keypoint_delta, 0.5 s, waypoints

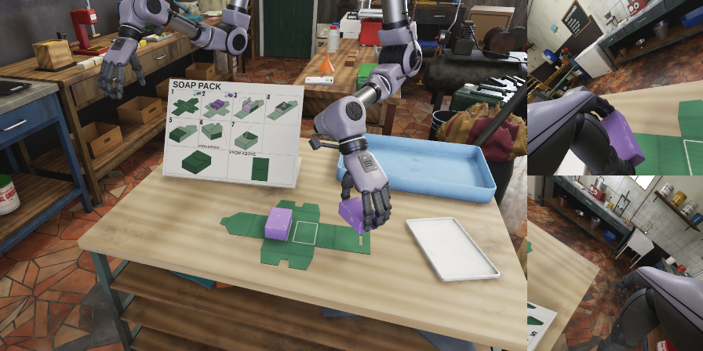R -396 342 1047, 0 100 0, -38 0 -93, 96, tips 15 -12 123, 26 105 124, 5 106 125, -16 106 122, -40 102 103. L 208 515 669, 1 100 0, -40 0 92, 80, tips 15 -1 125, 25 -96 125, 5 -96 126, -15 -96 122, -37 -88 109. Base. Camera 1467, -1 53 85, 100 1 0

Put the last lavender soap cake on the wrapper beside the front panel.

R499500499t500500500i500500500r500500500 L394531534556500492443501508t502469498i499516501m500506500r500505501l500496498 B500500500
